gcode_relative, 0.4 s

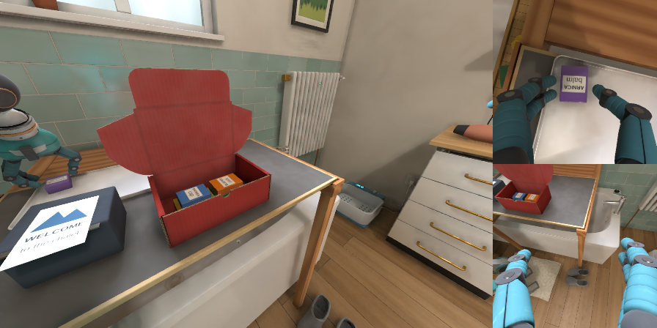R 482 -398 236, 45 63 -63, 81 -58 0, 126, tips 0 -75 146, 12 74 147, -12 74 147. L 533 535 58, 30 35 -89, 76 -65 0, 52, tips 0 35 145, 12 -34 146, -12 -34 146. Base. Head 4 27. Camera 199 6 281, 89 6 -46, 7 -100 0

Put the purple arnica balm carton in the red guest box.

T2 G91 G1 X0.6 Y1.5 Z-17.5 A0.0 B0.0 C0.0 S54.1
T2 M100 (thumb) 0.0 0.2 -1.0
